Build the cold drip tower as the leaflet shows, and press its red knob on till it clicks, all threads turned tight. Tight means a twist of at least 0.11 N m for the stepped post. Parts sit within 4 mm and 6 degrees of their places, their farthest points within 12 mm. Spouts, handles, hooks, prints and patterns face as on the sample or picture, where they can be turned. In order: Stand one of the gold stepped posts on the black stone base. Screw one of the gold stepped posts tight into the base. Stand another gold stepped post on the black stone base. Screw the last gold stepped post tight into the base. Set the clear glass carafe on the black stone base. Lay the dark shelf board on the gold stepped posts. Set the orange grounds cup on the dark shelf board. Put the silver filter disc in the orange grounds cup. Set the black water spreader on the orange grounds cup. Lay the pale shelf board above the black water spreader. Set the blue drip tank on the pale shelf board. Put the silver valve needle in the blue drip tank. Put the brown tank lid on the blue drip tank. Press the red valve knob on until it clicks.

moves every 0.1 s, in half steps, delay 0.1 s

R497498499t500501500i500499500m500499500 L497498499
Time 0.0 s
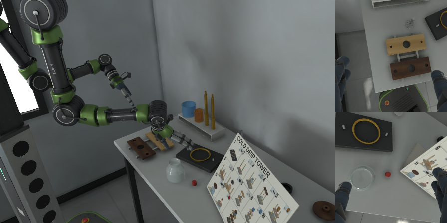C529 R494690512552585512574463444126t500425646i512574647m488574647e392627498 L431675611540591505529493404126t500575645i512426647m488426647e330624578

R503496501500504500500t500509500i500491500m500491500
R511492503499512503500t500512500i500488500m500488500
R527486508499526507500t500511500i500489500m500489500
R542480514500542512500t500510499i500490499m500490499
R558474518499556514500t500511500i500489500m500489500
R569468521501566518500t500511500i500489500m500489500
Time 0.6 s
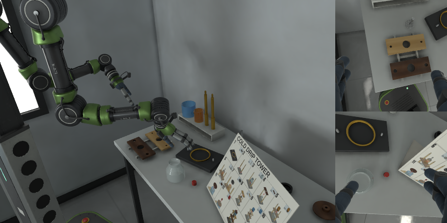C529 R497689512550586506568465436105t500438646i512560647m488560647e395627498 L430675611540591505528493404126t500575645i512426647m488426647e330624578

R575464525502572520500t500512500i500488500m500488500
R578464526504576520500t500511500i500489500m500489500
R579464523506576519500t500511500i500489500m500489500
R579464523506576519500t500511500i500488500m500488500
R579462523510576518500t500512500i500488500m500488500
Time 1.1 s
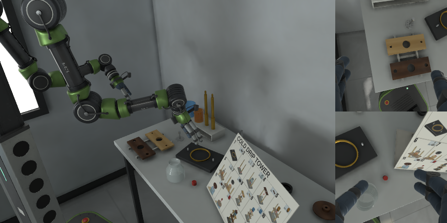C529 R513683516535592485533473410072t500455646i512544647m488544647e413626499 L431675611540591505528493404126t500575645i512426647m488426647e330624578

R579462523511576517500t500504500i500498500m500498500
R575464520513572516500t500514497i500490498m500490498
R567468518512566514500t500504500i500496500m500496500
R555472513510554510500t500514497i500488498m500488498
R540478510508542507500t500528490i500477494m500477494
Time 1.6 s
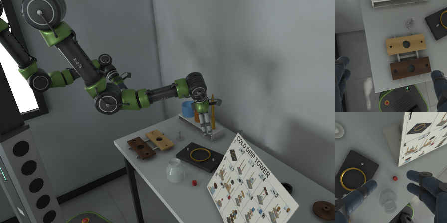C529 R529676520514597479486481403044t500470644i512531646m488531646e433620503 L431675611540591505528493404126t500575645i512426647m488426647e330624578

R524484507505526504500t500498501i500500501m500500501
R509492504503514501500i500506502m500506502
hold
R497498499
hold
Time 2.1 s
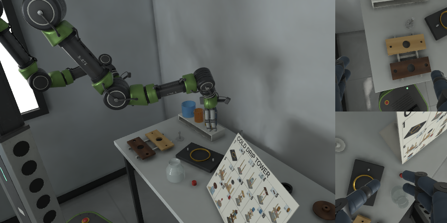C529 R534673522506598481468484407039t500472645i512527647m488527647e439617504 L431675611540591505528493404126t500575645i512426647m488426647e330624578

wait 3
R496496500
R495496498
hold
R495496498
hold
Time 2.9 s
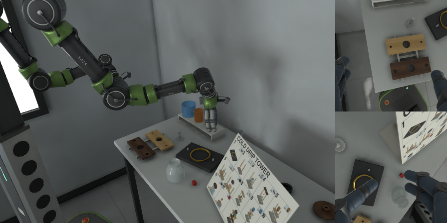C529 R534673522507598481468484407043t500469646i512529647m488529647e439617504 L431675611540591505528493404126t500575645i512426647m488426647e330624578

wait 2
B500500501
B501499510
B503498524
B505497541
B507496554
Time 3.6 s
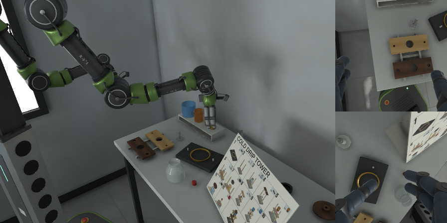C529 R534673530507598481472484405043t500469646i512529647m488529647e439617507 L427675615540591507533493406126t500575645i512426647m488426647e328624578

B509495565
B510495570
B510495572
B509496569
B508496562
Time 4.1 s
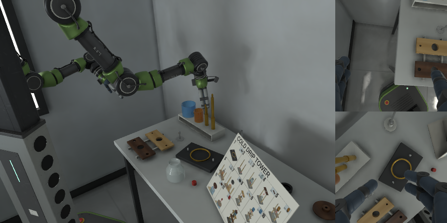C529 R529673580512598483496484401043t500469646i512529647m488529647e443617532 L405676636537591517555493416126t500575645i512426647m488426647e319624576

B506497550
B504497536
B502499520
hold
hold
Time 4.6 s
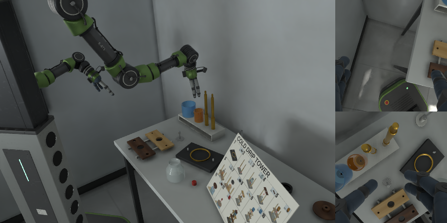C529 R521673607514598485510484402043t500469646i512529647m488529647e442617550 L390675645535591522566493425126t500575645i512426647m488426647e312624573

hold
hold
hold
R502496504501506502500
R511492508504514503500
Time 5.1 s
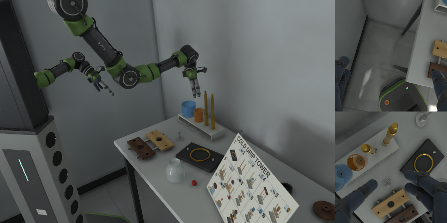C529 R521673606514598485509484402043t500469646i512529647m488529647e442617550 L390675645535591522566493425126t500575645i512426647m488426647e312624573

R521486513505526504500
R528484519507534505500
R531480524508540507500
R533480527508542507500
R535480526508542507500
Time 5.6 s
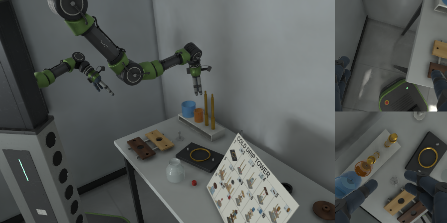C529 R526671610507599487490488401043t500469646i512529647m488529647e446614553 L390675645534591522565493425126t500575645i512426647m488426647e312624573

R535480526508542507500
R534480525508542507500
R534480525508540507500
R527484520507534505500
R519486514506526503500
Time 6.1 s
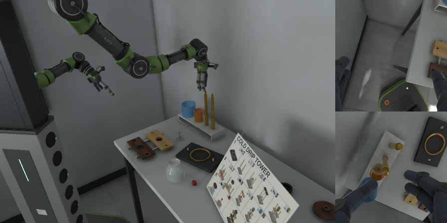C529 R533668616499600492462492408043t500469646i512529647m488529647e453609557 L390675645535591522566493425126t500575645i512426647m488426647e312624573

R509490509
hold
R498496501500502500500
hold
hold
hold
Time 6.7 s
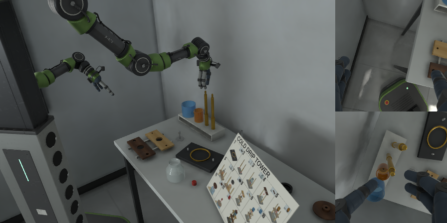C529 R535666617497600494454493411043t500469646i512529647m488529647e456607559 L390675645535591522566493425126t500575645i512426647m488426647e312624573

R498512496
R498530496
R496550497
R496562497t500505500i500495500m500495500
R496566497
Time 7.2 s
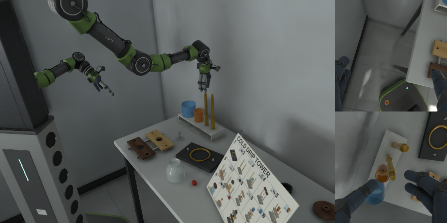C529 R535672617497600494454493411043t500469646i512529647m488529647e456606559 L390675645535591522566493425126t500575645i512426647m488426647e312624573

R498562496t500506500i500495500m500495500
R498552496t500504499i500497499m500497499
R496538497t500512496i500491497m500491497
R496522497t500505499i500496499m500496499
Rt500511497i500491498m500491498
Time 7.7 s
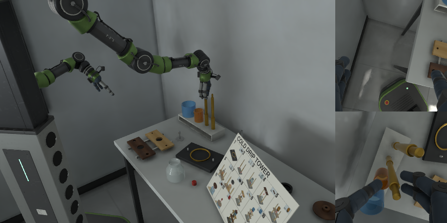C529 R535683617496600494454493411024t500480644i512521645m488521645e458605560 L390675645534591522566493425126t500575645i512426647m488426647e312624573

Rt500495502i500503502m500503502
Rt500499502i500500502m500500502
Rt500500503i500499502m500499502
Rt500503501i500496500m500496500
Rt500505500i500494500m500494500
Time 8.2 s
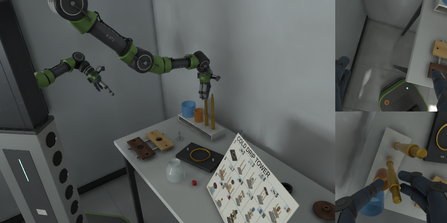C529 R535684617497600494454493411020t500482646i512519647m488519647e458604560 L390675645535591522566493425126t500575645i512426647m488426647e312624573

Rt500506500i500494500m500494500
Rt500506500i500495500m500495500
Rt500505500i500494500m500494500
Rt500501500i500494500m500494500
Rt500506497i500495498m500495498
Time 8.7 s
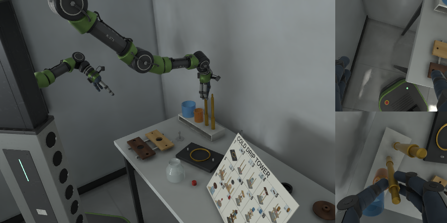C529 R535684617497600494454493411008t500488646i512513647m488513647e458604560 L390675645534591522566493425126t500575645i512426647m488426647e312624573

Rt500516492i500489495m500489495
Rt500525486i500483491m500483491
Rt500526485i500481490m500482491
Ri500480490m500482491
Rt500524487
hold
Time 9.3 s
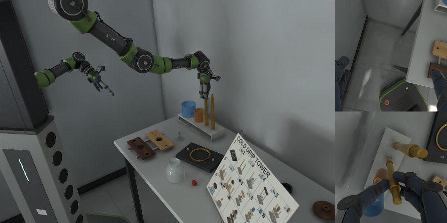C529 R535685617497600494454493411003t500490644i512511646m488509646e458604560 L390675645534591522566493425126t500575645i512426647m488426647e312624573

hold
hold
hold
R497494499
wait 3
R496484497
R496470497
R497450499
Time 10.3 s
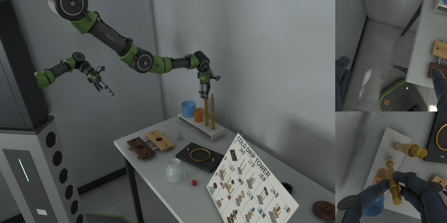C529 R535684617497600494454493411003t500490644i512511646m488509646e458604560 L390675645534591522566493425126t500575645i512426647m488426647e312624573

R497436499
R496428500
R494426494
R490428474500496500500
R483436445500488500500
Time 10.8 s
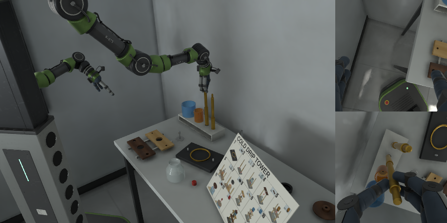C529 R535674617497600494454493411003t500491644i512511646m488509646e456607559 L390675645534591522566493425126t500575645i512426647m488426647e312624573

R478452410500480500500t500522488i500479489
R477470383500474500500
R481488366498472501500
R487502361498470501500
R493510360498468501500
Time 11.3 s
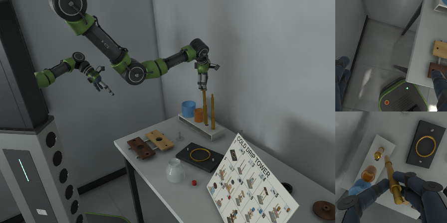C529 R532664603498600494464493407003t500491644i512511646m488509646e449614549 L390675645535591522565493425126t500575645i512426647m488426647e312624573

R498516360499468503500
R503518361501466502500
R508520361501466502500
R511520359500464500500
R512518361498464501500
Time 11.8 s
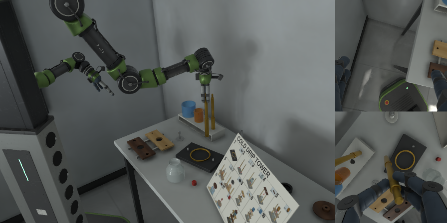C529 R532667572499600493488493401003t500491644i512511646m488509646e446618537 L390675645535591522565493425126t500575645i512426647m488426647e312624573

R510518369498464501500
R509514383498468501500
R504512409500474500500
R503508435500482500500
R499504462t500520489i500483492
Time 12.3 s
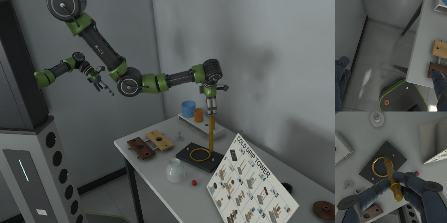C529 R534671546500600493512493401000t500494643i512509646m488508645e450617529 L390675645535591522565493425126t500575645i512426647m488426647e312624573

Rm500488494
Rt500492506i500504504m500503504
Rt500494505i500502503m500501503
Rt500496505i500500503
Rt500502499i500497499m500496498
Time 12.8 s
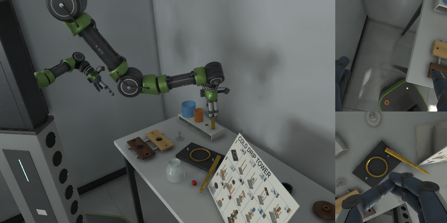C529 R534672542500600493516493402000t500496643i512506646m488505646e450616528 L390675645535591522566493425126t500575645i512426647m488426647e312624573

Rt500514492i500488494m500488494
Rt500508496i500493497m500492497
Rt500501501i500499500m500498500
Rt500500501
R497496499t500500501m500499500
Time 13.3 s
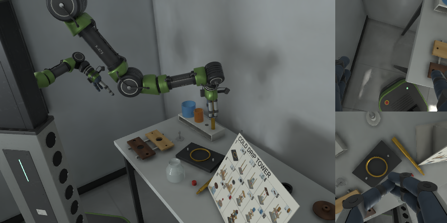C529 R534672542500600493516493402000t500497644i512504646m488503646e450616528 L390675645535591522565493425126t500575645i512426647m488426647e312624573

R497486499t500495500i500504500m500504500
R496474497t500485501i500513500m500513500
R496458497t500480501i500517500m500518500
R496450497i500515500m500516500
R499452498
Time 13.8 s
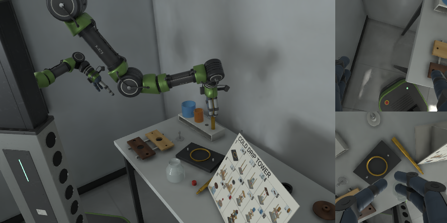C529 R534668542501600493516493402018t500482646i512516646m488516647e450616528 L390675645534591522566493425126t500575645i512426647m488426647e312624573

R499460498
hold
hold
hold
hold
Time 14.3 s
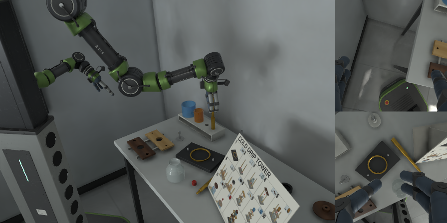C529 R534662542500600493516493402030t500476646i512523646m488523646e451616528 L390675645534591522566493425126t500575645i512426647m488426647e312624573

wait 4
R496500497
R496506497e500506500 L497504499e501506502
R496514497e500516500 L497514499e501516502
R497526499e503528501 L497528499e501528502
R497538499e503540501 L499540498e501540502
R497550499e503548501 L499552498e501548502
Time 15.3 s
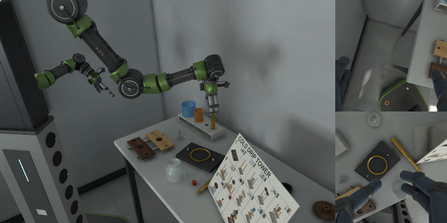C529 R534665542500600493516493402030t500476646i512523646m488523646e451618528 L390678645535591522566493425126t500575645i512426647m488426647e312626573

R499562498e500554500 L499562498e501552502
R499564498e500554500 L496564497e501554502
R498560496e500554500 L496560497e501554502
R496554497e500554500 L496556497e501554502
R496550497e500554500 L497550499e501554502
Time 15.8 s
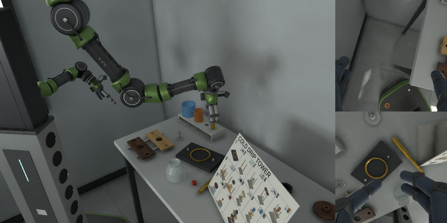C529 R534678542500600493516493402030t500476646i512523646m488523646e451628528 L390691645534591522565493425126t500575645i512426647m488426647e312636573

R497550499e503554501 L497552499e501554502
R497552499e503554501 L497552499e501554502
R497552499e503554501 L499552498e501554502
R497554499e503554501 L499554498e501554502
R497550499e503554501 L499552498e501554502
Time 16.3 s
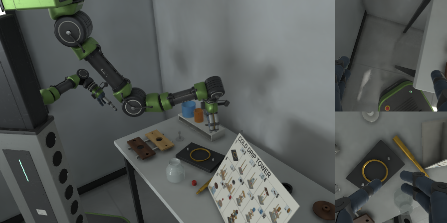C529 R534689542500600493516493402030t500476646i512523646m488523646e451639528 L390702645534591522565493425126t500575645i512426647m488426647e312647573

R499552498e503554501 L497554499e501554502
R499552498e503554501 L497554499e501554502
R499550498e503554501 L497550499e501554502
R497552499e500554500 L497552499e501554502
R497552499e500554500 L499552498e501554502
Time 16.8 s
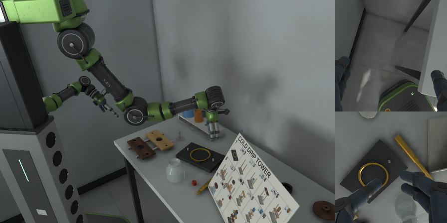C529 R534700542500600493516493402030t500476646i512523646m488523646e451651528 L390713645535591522565493425126t500575645i512426647m488426647e312658573

R497554499e500554500 L499554498e501554502
R497552499e502554499 L499552498e501554502
R499550498e503554501 L497550499e501554502
R499550498e502554499 L497552499e501554502
R499546498e503554501 L497548499e500554500
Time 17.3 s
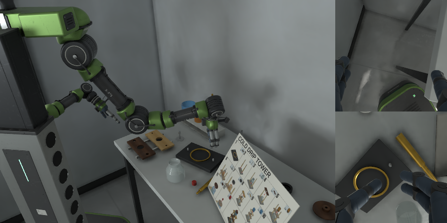C529 R534711542500600493516493402030t500476646i512523646m488523646e451662528 L390724645535591522565493425126t500575645i512426647m488426647e312669573

R496538497e503554501 L499540498e500554500
R496526497e503540501 L499528498e500540500
R497514499
hold
hold
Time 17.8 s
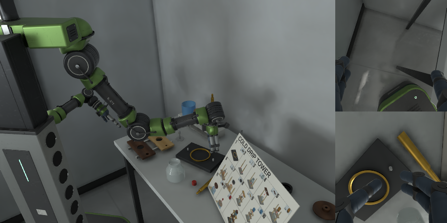C529 R534718542500600493516493402030t500476646i512523646m488523646e451671528 L390731645534591522566493425126t500575645i512426647m488426647e312679573

hold
R507508505501492497500 L497500499
R519518514502482495500
R534530525501468493500
R545538528501454490500
R549538523502440492500
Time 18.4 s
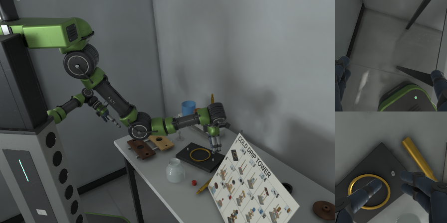C529 R537720544503600493524493403030t500476646i512523646m488523646e453670528 L390731645535591522566493425126t500575645i512426647m488426647e312679573

R544536514502430492500
R538528502502424495500
R528520493500422496500
R524512485500422496500
R519508480500422496500
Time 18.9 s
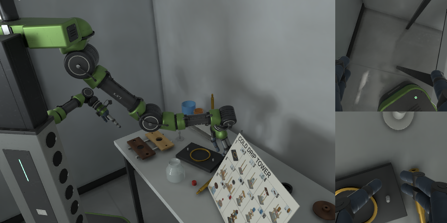C529 R546728546510599497565491425030t500476646i512523646m488523646e466661530 L390731645534591522565493425126t500575645i512426647m488426647e312679573

R514506476501422497500
R512504475499422498500
R509502475499422498500
R504500475499422498500
R501498477499422498500
